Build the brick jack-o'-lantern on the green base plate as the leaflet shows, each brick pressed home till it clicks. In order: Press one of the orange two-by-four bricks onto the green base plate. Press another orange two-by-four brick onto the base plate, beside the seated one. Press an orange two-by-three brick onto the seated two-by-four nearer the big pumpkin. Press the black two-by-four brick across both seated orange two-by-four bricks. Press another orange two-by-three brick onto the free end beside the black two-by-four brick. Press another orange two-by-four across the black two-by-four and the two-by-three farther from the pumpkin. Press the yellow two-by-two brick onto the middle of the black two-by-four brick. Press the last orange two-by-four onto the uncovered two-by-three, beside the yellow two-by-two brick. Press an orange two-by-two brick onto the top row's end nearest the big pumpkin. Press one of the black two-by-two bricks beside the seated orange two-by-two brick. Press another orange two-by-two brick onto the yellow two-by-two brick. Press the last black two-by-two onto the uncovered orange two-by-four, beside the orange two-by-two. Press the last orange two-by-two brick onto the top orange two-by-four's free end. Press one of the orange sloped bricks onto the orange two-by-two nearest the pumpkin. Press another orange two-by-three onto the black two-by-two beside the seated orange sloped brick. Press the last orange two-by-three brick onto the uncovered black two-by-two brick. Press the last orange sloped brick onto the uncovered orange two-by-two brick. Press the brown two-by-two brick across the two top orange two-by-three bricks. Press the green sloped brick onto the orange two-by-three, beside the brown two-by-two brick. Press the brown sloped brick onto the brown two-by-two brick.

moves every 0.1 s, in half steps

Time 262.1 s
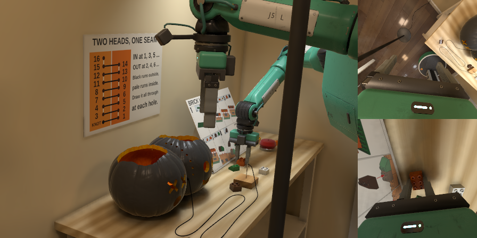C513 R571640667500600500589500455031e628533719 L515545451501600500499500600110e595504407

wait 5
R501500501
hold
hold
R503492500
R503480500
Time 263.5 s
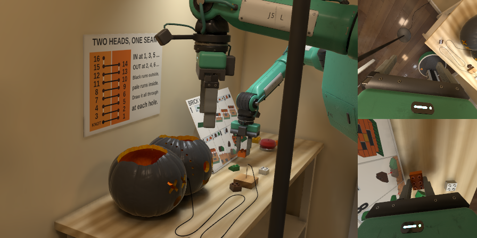C513 R572629669500600500589500455030e636528719 L515545451501600500499500600110e595504407

R530424565500504500500e593464496
R539442582500504500500
R542464593
R545480599500504500500
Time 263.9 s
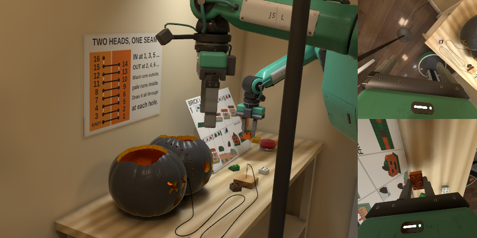C513 R580616686499600500588500453030e657519717 L515545451501600500499500600110e595504407

R545486601e570476480
R545490601500502500500e561484480
R541492603500502500500e545486484
R537492605500504500500e538488486
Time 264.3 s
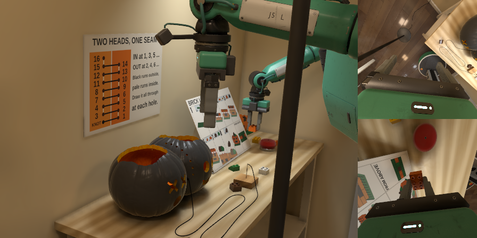C513 R589614709499600499587500451030e671515713 L515545451501600500499500600110e595504407

R531492605e522494491
R524490607501504501500e510498495
R516490607e499506501
R510492607501502499500e489512506
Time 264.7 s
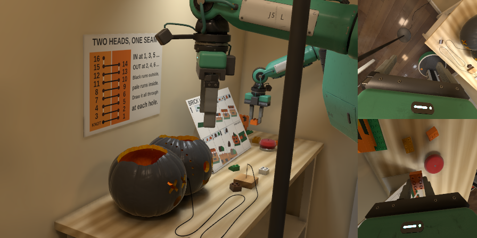C513 R594612732498600499586501448030e674515711 L515545451501600500499500600110e595504407

R503490609501504499500e472516512
R496490608e465516514
R490490608501502501500e454518518
R488492608501504501500e444522519
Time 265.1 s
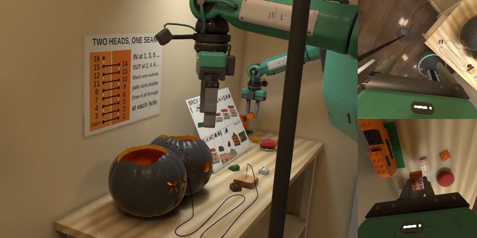C513 R593611756499600498585500447030e667518714 L515545451501600500499500600110e595504407

R486492607e436522520
R486494604500504500500e430528517
R487498597e420526516
R488500587503502500500
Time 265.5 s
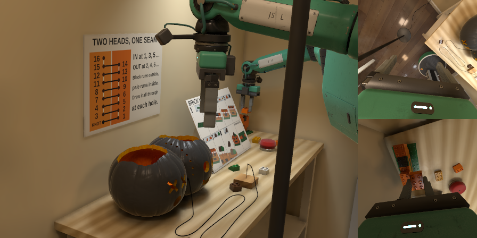C513 R590610780498600497583500444030e652524718 L515545451501600500499500600110e595504407

R491508565503502500500
R495512544503504500500
R499506521
R502500504
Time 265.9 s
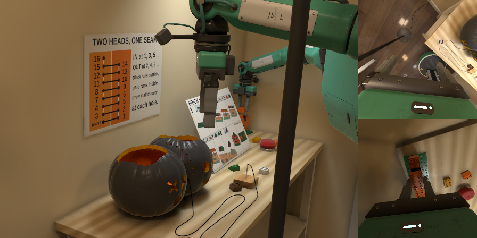C513 R588612791498600499582501443030e640527719 L515545451501600500499500600110e595504407

R501498499500500500500
hold
hold
hold
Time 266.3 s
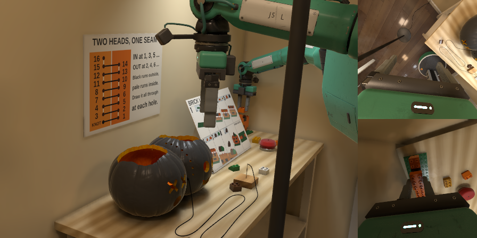C513 R588612791498600499582501443030e639527719 L515545451501600500499500600110e595504407

R503496497
hold
hold
hold
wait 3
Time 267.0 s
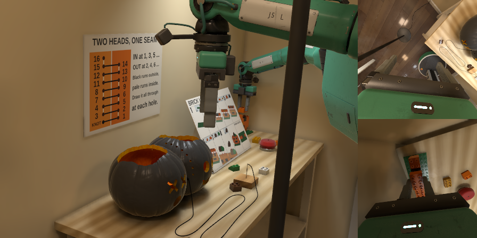C513 R588612791498600498582501443030e640527719 L515545451501600500499500600110e595504407

R501496496
hold
R501496499
hold
hold
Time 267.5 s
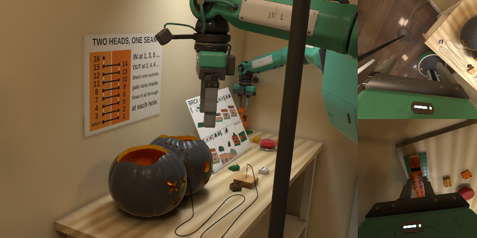C513 R588612790498600498582501443030e640527719 L515545451501600500499500600110e595504407

R500508500501500499500
R499520501
R499522499501500499500
R498518496
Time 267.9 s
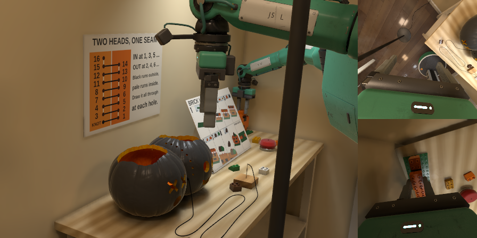C513 R587616791499600499582500443030e637528719 L515545451501600500499500600110e595504407

R501512496
R501508496
R500506497
R501506499
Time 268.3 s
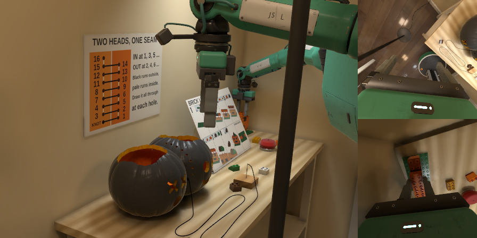C513 R587619790499600499582500443030e636528719 L515545451501600500499500600110e595504407

R501508499
R501514499
R501524499
R501528499
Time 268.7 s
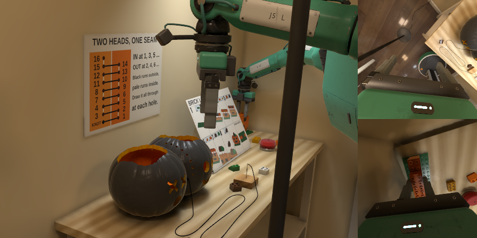C513 R587620790499600500582501443030e634529719 L515545450501600500499500600110e595504407

R501526499
R501524499
R501518499
R501510499
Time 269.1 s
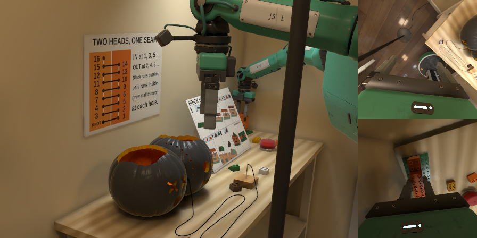C513 R587620790499600500582501443030e634529719 L515546450501600500499500600110e595504407

R501508499
hold
hold
R501500501500500500500
hold
